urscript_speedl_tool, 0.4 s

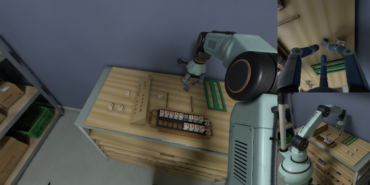R 294 543 511, 0 100 0, 86 0 51, 30, tips 0 -23 146, 20 11 147, -20 11 147. Base. Camera 1489, 0 78 62, 100 0 0

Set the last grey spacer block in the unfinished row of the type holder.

speedl(in_tool([0.003, 0.002, 0.019, -0.01, 0.00, -0.03]), a=5)
rq_move(201)
set_thumb([0.000, 0.000, 0.000])
set_index([0.000, 0.000, 0.000])
set_middle([0.000, 0.000, 0.000])
set_base([0.000, 0.000, 0.000])
